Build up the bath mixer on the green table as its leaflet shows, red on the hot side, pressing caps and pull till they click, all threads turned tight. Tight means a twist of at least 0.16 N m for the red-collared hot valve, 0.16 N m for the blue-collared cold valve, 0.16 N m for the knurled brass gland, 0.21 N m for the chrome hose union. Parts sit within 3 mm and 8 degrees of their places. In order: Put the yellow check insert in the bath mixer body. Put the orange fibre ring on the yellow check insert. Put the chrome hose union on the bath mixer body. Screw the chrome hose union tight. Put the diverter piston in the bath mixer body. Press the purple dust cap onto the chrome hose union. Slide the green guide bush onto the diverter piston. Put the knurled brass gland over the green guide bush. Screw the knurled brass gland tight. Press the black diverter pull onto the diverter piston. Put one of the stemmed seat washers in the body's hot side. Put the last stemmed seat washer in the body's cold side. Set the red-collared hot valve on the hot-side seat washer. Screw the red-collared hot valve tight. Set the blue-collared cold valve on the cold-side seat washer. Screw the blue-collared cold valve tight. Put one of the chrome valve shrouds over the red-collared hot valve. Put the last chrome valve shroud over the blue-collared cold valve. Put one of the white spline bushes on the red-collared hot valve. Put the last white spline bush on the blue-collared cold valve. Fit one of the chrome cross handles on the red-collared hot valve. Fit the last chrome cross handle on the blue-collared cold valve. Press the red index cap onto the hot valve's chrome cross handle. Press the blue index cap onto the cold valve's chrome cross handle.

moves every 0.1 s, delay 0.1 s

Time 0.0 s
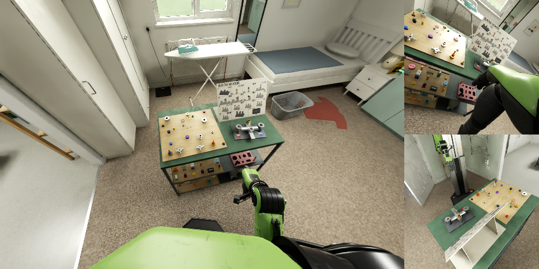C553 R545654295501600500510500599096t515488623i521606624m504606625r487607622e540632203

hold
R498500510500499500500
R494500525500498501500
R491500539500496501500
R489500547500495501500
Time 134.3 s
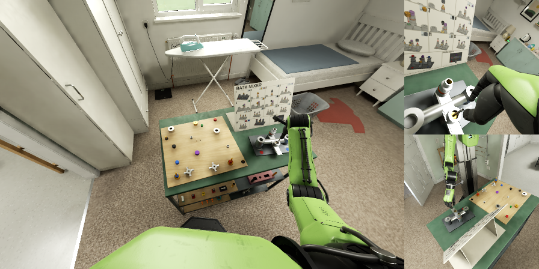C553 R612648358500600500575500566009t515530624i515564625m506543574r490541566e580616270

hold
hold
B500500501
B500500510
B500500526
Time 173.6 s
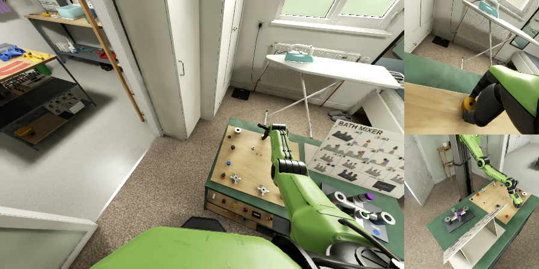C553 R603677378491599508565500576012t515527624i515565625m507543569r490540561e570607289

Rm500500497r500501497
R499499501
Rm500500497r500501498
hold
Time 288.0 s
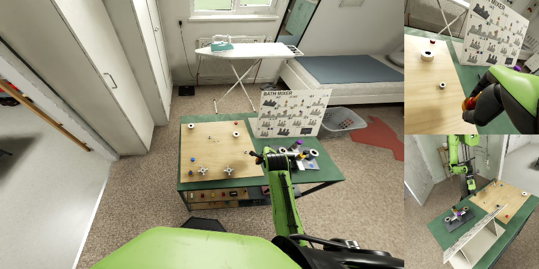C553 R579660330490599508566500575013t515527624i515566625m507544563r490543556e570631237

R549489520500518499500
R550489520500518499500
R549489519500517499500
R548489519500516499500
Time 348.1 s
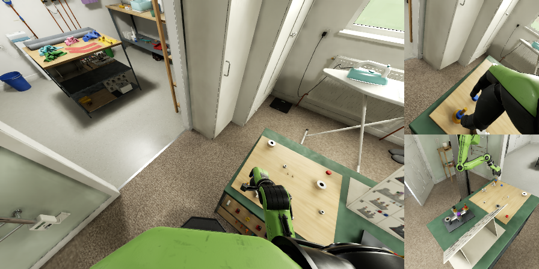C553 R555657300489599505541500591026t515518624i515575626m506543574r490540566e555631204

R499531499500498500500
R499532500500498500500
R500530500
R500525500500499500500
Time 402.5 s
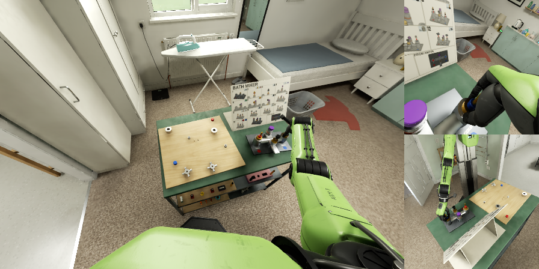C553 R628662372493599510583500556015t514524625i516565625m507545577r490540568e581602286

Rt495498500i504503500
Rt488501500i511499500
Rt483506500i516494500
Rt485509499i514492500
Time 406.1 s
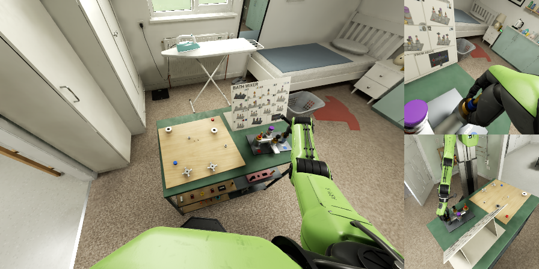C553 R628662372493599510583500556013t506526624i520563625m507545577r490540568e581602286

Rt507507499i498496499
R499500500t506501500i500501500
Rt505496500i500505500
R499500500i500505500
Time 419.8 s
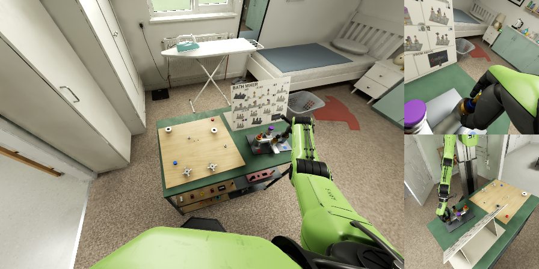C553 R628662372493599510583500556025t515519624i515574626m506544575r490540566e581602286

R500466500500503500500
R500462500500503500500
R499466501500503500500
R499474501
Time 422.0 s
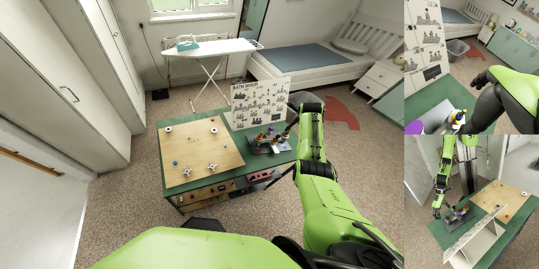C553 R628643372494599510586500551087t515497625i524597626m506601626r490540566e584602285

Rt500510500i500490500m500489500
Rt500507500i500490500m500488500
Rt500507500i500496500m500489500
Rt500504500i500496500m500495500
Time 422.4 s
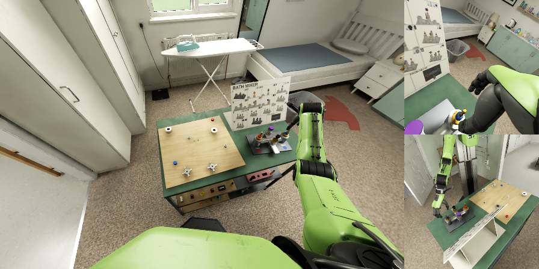C553 R628643372494599510586500551060t515509624i524583626m506586626r490540566e584602285

Rt500502500i500499500m500500499
Rt500506499i500495499m500498499r500501498
Rt500501500i500499500m500499500r500501500
Rt500499500
Rr500500501
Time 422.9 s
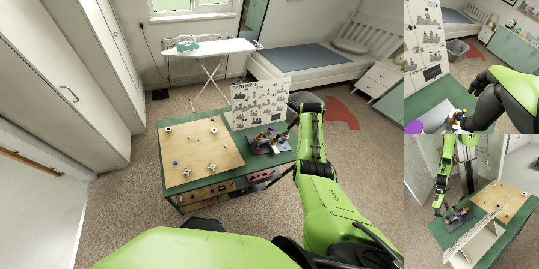C553 R628643372494599510586500551051t515515624i524580625m506582625r490541566e584602285

R487502503500497500500
R469506506499491500500
R453509508499486499500
R447510509499484499500
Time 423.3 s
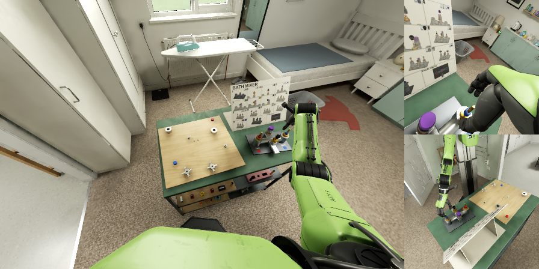C553 R620645373493599509581500558054t515512624i524581626m506582625r490541566e581604284

R444511509499482499500
R443511510498481499500
R442511510499481499500
R442511510499481499500
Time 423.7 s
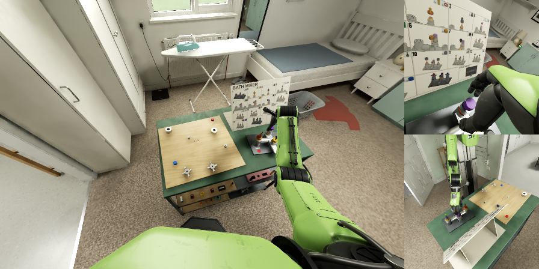C553 R598649377493600505564500577054t515512624i524581626m506582625r490541566e572611284

R442511510499480499500
R442510510499480499500
R442511510499480499500
R442511510500481499500
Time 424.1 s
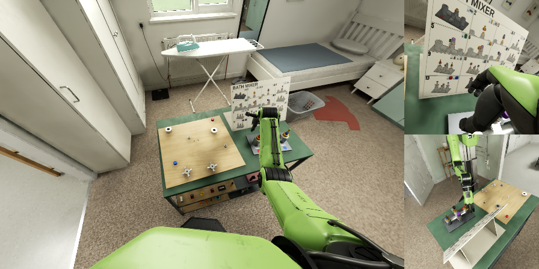C553 R575654381495600502540500592054t515512624i524581626m506582625r490541566e560614285

R442511510500481499500
R442511509500481498500
R442510509500481498500
R442510509500481498500
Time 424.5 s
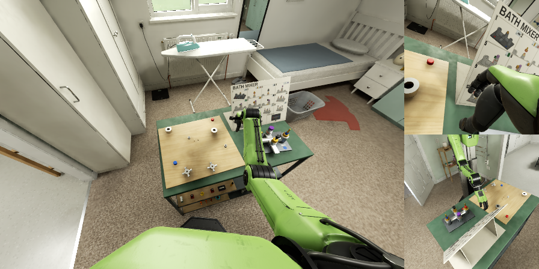C553 R552658385497600500514500599054t515512624i524581626m506582625r490541566e548614287

R442511509500482498500
R443512509500483499500
R451514507500486499500
R463518505500490499500
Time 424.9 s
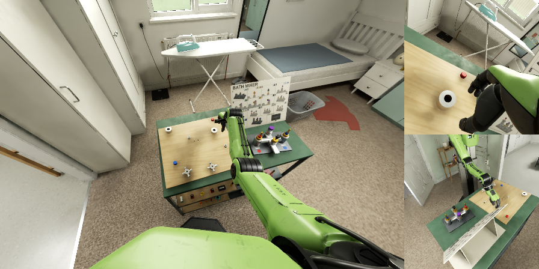C553 R529663389499600499488501599054t515512624i524581626m506582625r490541566e537610292

R479515502500495500500
R491506501501498500500
hold
hold
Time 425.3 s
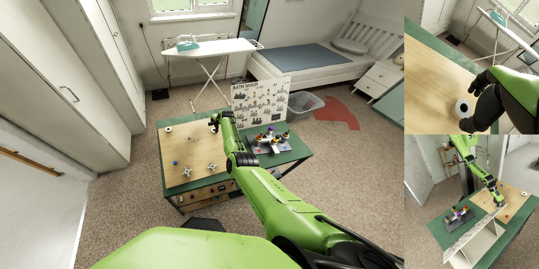C553 R521668390500600500481500598054t515512624i524581626m506582625r490541566e533606295

R499509500
R499517501500501500500
R500520501
R500516500500501500500
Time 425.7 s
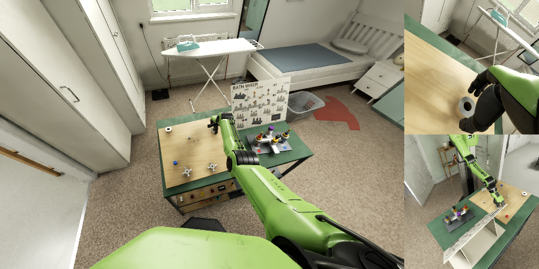C553 R521672391500600500482500598054t515512624i524581626m506582625r490541566e533605297

R500510499
hold
hold
R500500500
hold
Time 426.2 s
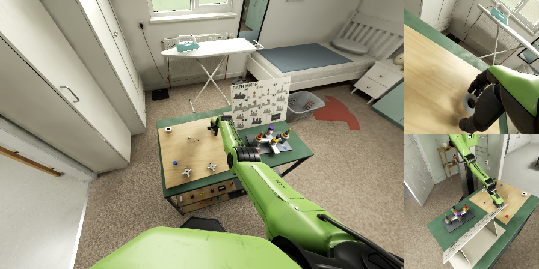C553 R521676390500600500482500598054t515512624i524581626m506582625r490541566e534602299

Rt500505500i500496500m500496500
Ri500495500m500495500
Rt500505500i500495500m500495500
Rt500504500i500494500m500495500
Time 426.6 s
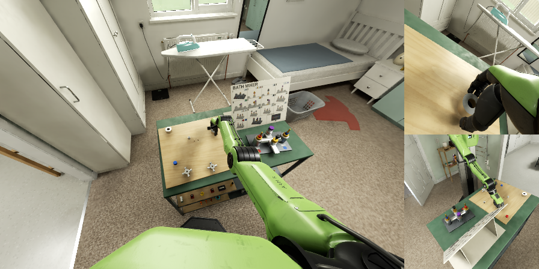C553 R521676390500600500482500598048t515515624i524578626m506579625r490541566e534602299

Rt500504500i500494500m500495500
Rt500504500i500494500m500495500
R500500500t500504500i500494500m500495500
Rt500499500i500499500m500495500
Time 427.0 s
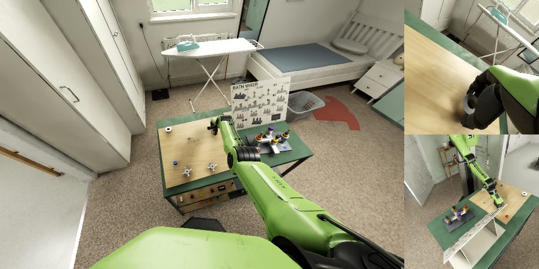C553 R521676390500600500482500598038t515519624i524572626m506573625r490541566e534602299

Rm500498500
Rt500505499i499496499m500499499r500500499
Rt501512498i499493498m500498498r500500497
Rt500509499i500495499m500499499
Rt501509499i500495499m500498499r500500497
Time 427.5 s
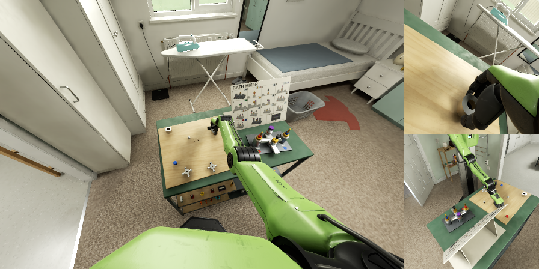C553 R521676390500600500482500598036t515519624i524570626m506570625r490541565e534602299

Rt501509499m500497500r500500497
Ri499494499
Rr500500497
Rt501509499m500497499r500500497
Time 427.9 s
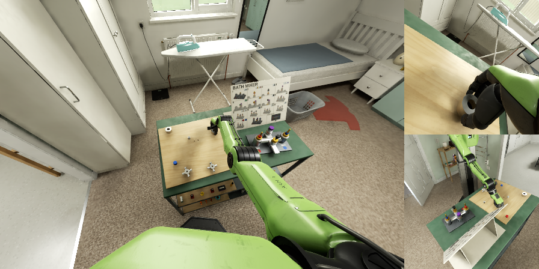C553 R521676390500600500482500598036t515520624i524570626m506570625r490541561e534602299

R500498500t501510499
R502485500t501510498r500501497
R506470499
R518464493500503500500t501510498i499493499m500496499
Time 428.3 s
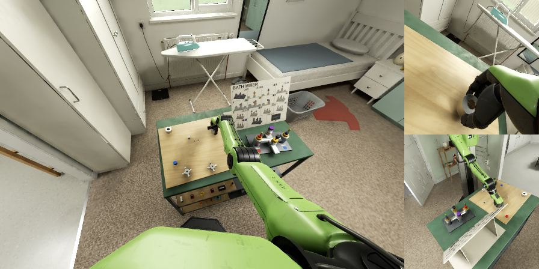C553 R521674390500600500482500598035t515520625i524570626m506570625r490541558e533604297

R533467487500507500500t501511498r500501499
R544474483500510500500t501512498i499492498
R548478483500512500500r500501499
R549482483499514500500
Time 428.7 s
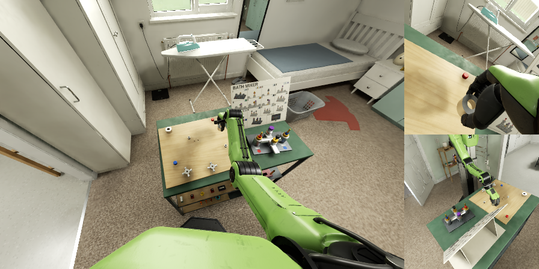C553 R533660386500600500490500600035t515520624i524570626m506570625r490542556e537613289

R549482483499515500500
R550482483500515500500
R550482482500516500500
R550482482500516500500
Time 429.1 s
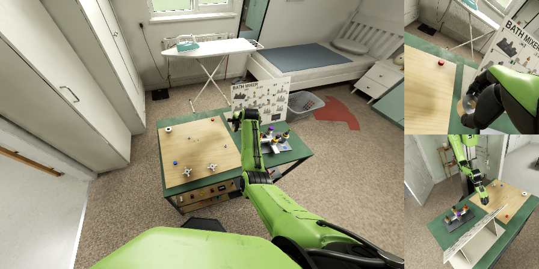C553 R552653379500600500511500599035t515520624i524570626m506570625r490543556e546619283

R550482483499517500500
R550483483499517500500
R548484483499517500500
R541491485500515500500
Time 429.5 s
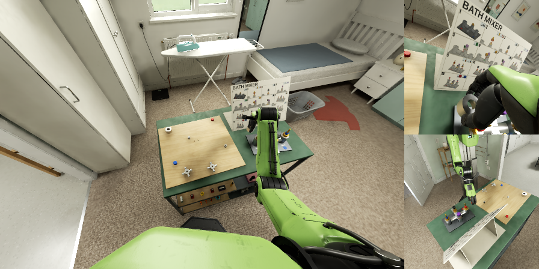C553 R573645371500600500534500594035t515520624i524570626m506570625r490543556e558620279

R531498489500511500500
R517502493500506500500
hold
hold
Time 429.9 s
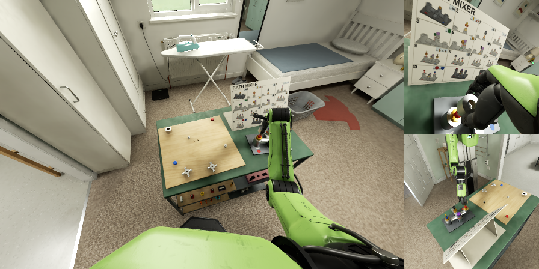C553 R585644366499600500550500587035t515520624i524570626m506570625r490543556e566619276

hold
R501510500
R502521501500499500500t502512498
R501529500
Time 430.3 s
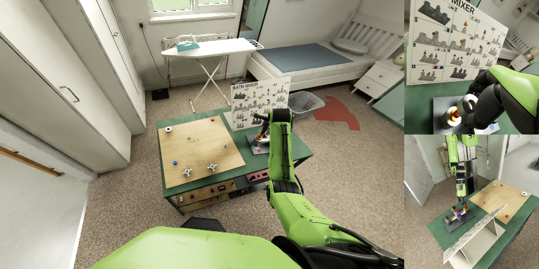C553 R586646366500600500550500587035t515520624i524570626m506570625r490543556e566620275

R500527500500498500500
R500522500
R500514500
R500510499500499500500
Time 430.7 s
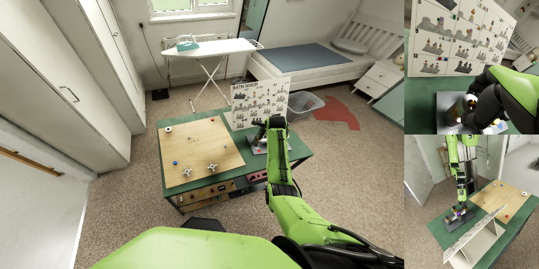C553 R586656366500600500548500588035t515520624i524570626m506570625r490543556e565621273

R500508500
R500508500
R500507500
hold
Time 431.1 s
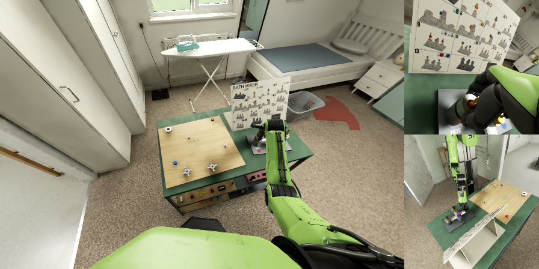C553 R586660366500600500547500588035t515520624i524570626m506570625r490543556e565622272

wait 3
R500501500t501506499i499496499m500498499
Rt500501500i500500501m500499500
Rt500498500i500502500m500502500
Rt500497500i500503500m500503500
Rt500496500i500504499m500504500
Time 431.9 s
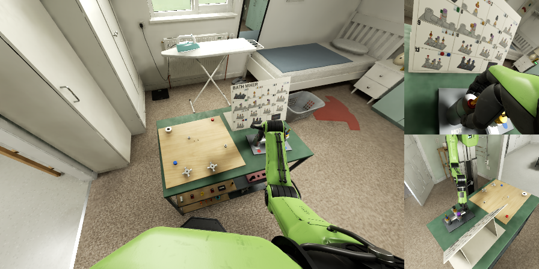C553 R586661366500600500547500588037t515519624i524572626m506571625r490543556e565622272

Rt500493500i500508500m500508500r500499502
Rt500496500m500507500r500499505
Rr500499506
Rr500499505
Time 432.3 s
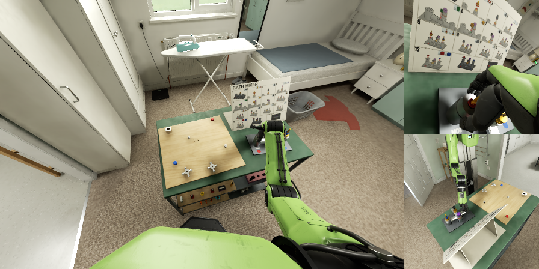C553 R586661366500600500547500588051t515513624i524579626m506578625r490542558e565622272

Rr500499505
R500494500r500499504
R500485500
R500475500500501500500
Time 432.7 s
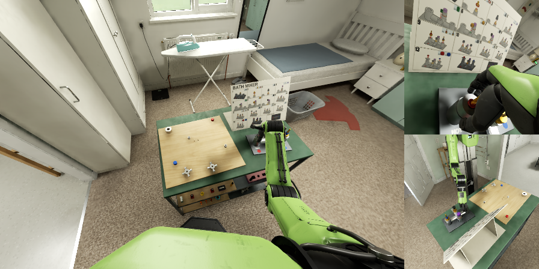C553 R586660366500600500547500588052t515513624i524580626m506580625r490541564e565622272

R500467500500502500500r500500501
R500466500500502500500i499500500
R500471500
R499481501500501500500
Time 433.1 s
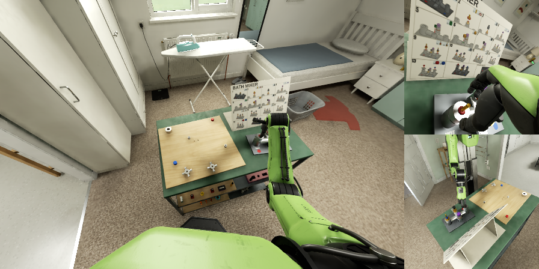C553 R586648366500600500549500587052t515513624i524580626m506580625r490540566e566620274

R499491501
hold
R500500500
hold
B500500502
B500500510
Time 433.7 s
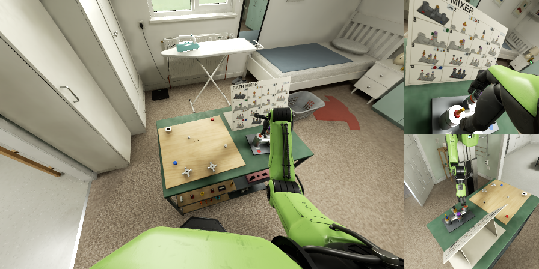C553 R586643366500600500550500587052t515513624i523580626m506580625r490540566e567619276

B500500522
B500500535
R498500501 B500500546
B500500556
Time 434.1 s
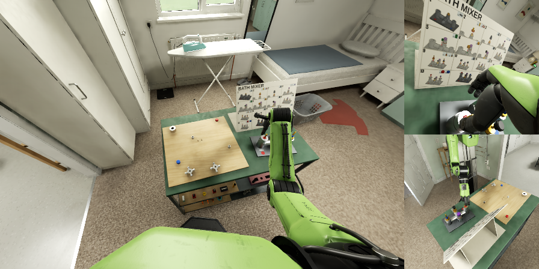C553 R586643367500600500550500587052t515513624i523580626m506580625r490540566e566619276

B500500565
R499500500 B500500572
R499500500500500500500 B500500577
B500500581
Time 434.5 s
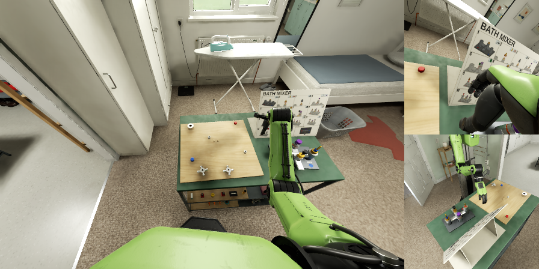C553 R586643367500600500550500587052t515513624i523580626m506580625r490540566e564619278

B500500583
R499499500 B500500582
B500500580
B500500577
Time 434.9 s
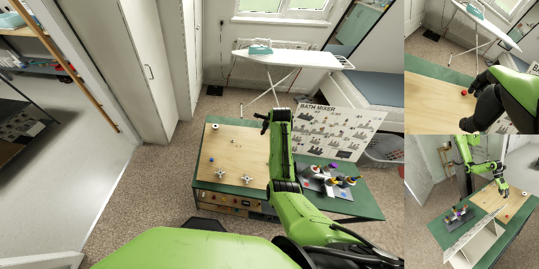C553 R586643367500600500550500587052t515513624i523580626m506580625r490540566e566619276

R500500500 B500500571
B500500563
B500500555
B500500545
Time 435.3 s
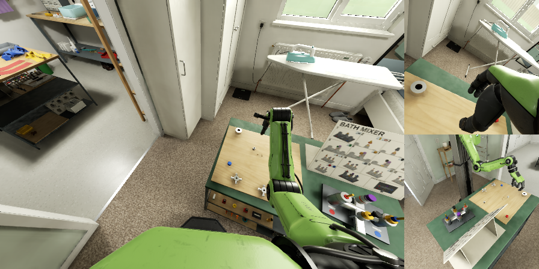C553 R586643367500600500550500587052t515513624i523580626m506580625r490540566e566619276

R500500499 B500500534
R501500499 B500500522
B500500510
R501500499
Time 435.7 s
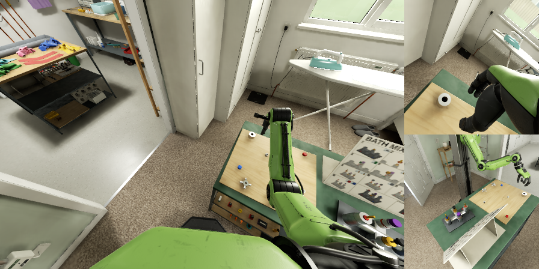C553 R586643366500600500550500587052t515513624i523580626m506580625r490540566e567619276

hold
R500500500
hold
hold
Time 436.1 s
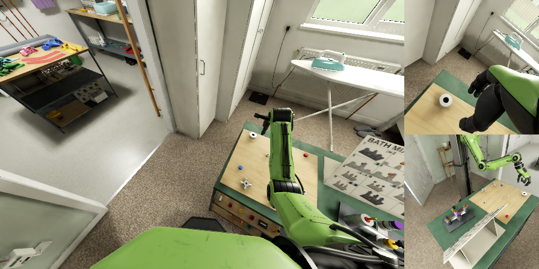C553 R586643366500600500550500587052t515513624i523580626m506580625r490540566e567619276

R498515508500498500500t500499500i500501500m500501500
R497531517500495500500
R496543523500494500500
R496545526501494500500
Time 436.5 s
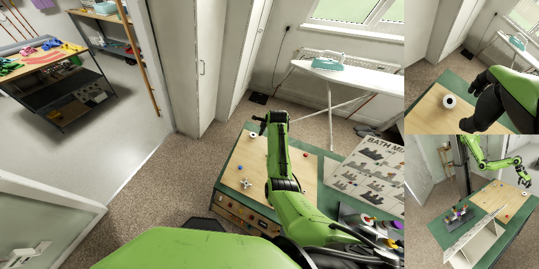C553 R585651371500600500546500589054t515512624i523581626m506581625r490540566e565619277

R495541523501494500500
R496532518501495500500
R498518510
R499507503
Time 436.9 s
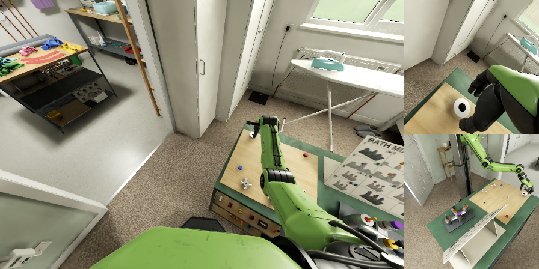C553 R584667379500600500540500592054t515512624i523581626m506581625r490540566e562615284

hold
hold
R501509500500499500500
R501517501
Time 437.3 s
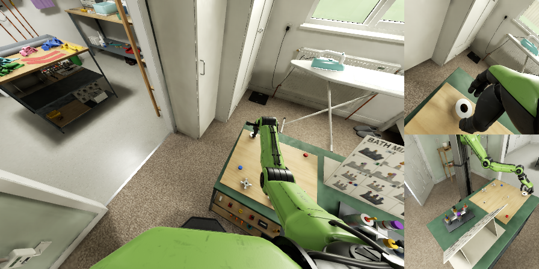C553 R584668380500600501539500592054t515512624i523581626m506581625r490540566e562614285

R500520500
R500516500500499500500
R500510500
hold
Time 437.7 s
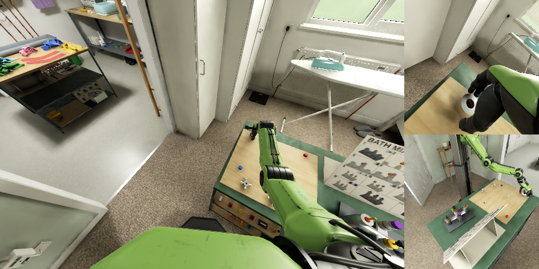C553 R584675380500600500538500592054t515512624i523581626m506581625r490540566e561613286

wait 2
Rt500505500i500495500m500495500
hold
Rt500505500i500495500m500495500
Rt500504500i500494500m500495500
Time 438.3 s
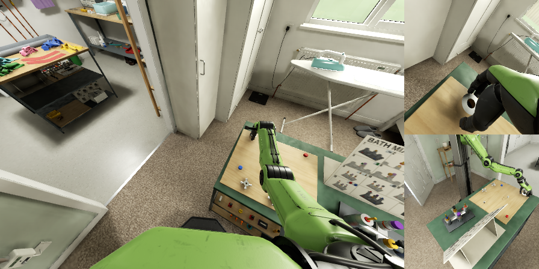C553 R584675380500600500538500592046t515516624i523577626m506577625r490540566e561613286

Rt500504500i500494500m500495500
Rt500504500i500494500m500495500
Rt500504500i500493499m500495500
Rt500499500i500499499m500495500
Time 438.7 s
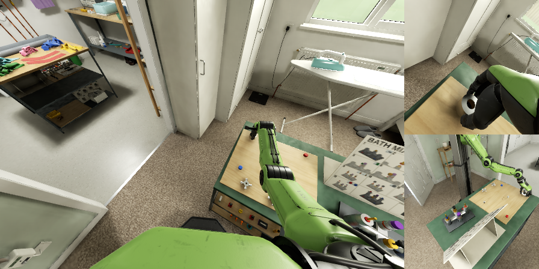C553 R584675380500600500538500592038t515519624i523572626m506572625r490540566e561613286

Rt500501500i500498500m501500500
Rt500507499i500496499m500499499r500500499
Rt501512498i500494499m500498499r500500497
Rt501510498
